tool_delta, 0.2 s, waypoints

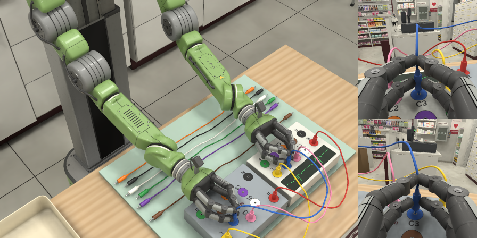R 118 977 572, 71 1 -71, -71 -9 -70, 0, tips 19 -5 148, 18 6 148, -18 9 147, -18 -13 147. L 280 978 744, 53 1 -85, -85 8 -53, 0, tips 18 5 148, 18 -7 148, -18 -9 147, -18 13 147. Base. Camera 1082, -1 75 67, 100 1 0

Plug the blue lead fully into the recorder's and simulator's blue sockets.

R491499499500500500500t500510495i500486493m500489495r500510496 L491500500500500500500t500489495i500515494m500511495r500490496 B500500500
